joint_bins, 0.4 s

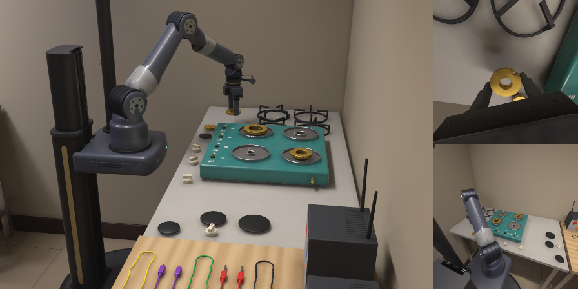R joints -52 52 66 0 61 26, 401 435 914, 1 0 -100, 44 -90 0, 62. Torso joints 522. Base. Camera 650 -1717 1650, -14 91 -38, 99 15 0

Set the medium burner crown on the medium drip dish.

148 124 125 129 136 166 115 128 128 128 128
